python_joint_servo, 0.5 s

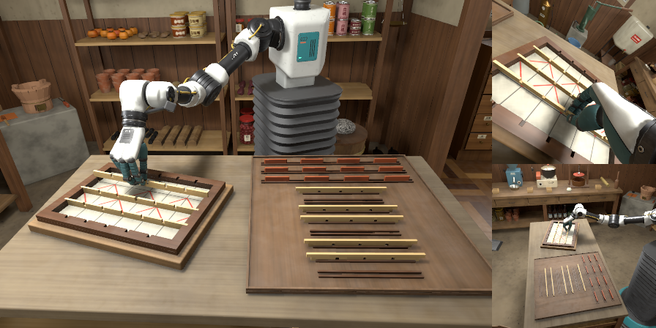R joints 50 50 54 36 -74 4, 523 -672 58, 0 9 -100, 86 -51 -5, 1, tips 15 39 125, 20 55 125, 4 54 123, -9 38 59, -21 38 55. Torso joints 305. Base. Camera 1333 -604 531, -84 23 -50, 28 96 -3
arm.servo_j([0.872, 0.872, 0.945, 0.629, -1.298, 0.072])
arm.gripper.move(0.001)
arm.move_thumb(0.015, 0.039, 0.125)
arm.move_index(0.020, 0.055, 0.125)
arm.move_middle(0.004, 0.054, 0.123)
arm.move_ring(-0.009, 0.038, 0.059)
arm.move_little(-0.021, 0.038, 0.055)
torso.move(0.305)
base.move(0.000, 0.000, 0.000)

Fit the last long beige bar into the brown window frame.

arm.servo_j([0.853, 0.864, 0.932, 0.632, -1.268, 0.069])
arm.gripper.move(0.000)
arm.move_thumb(0.016, 0.053, 0.120)
arm.move_index(0.020, 0.048, 0.122)
arm.move_middle(0.005, 0.048, 0.120)
arm.move_ring(-0.010, 0.038, 0.059)
arm.move_little(-0.020, 0.038, 0.055)
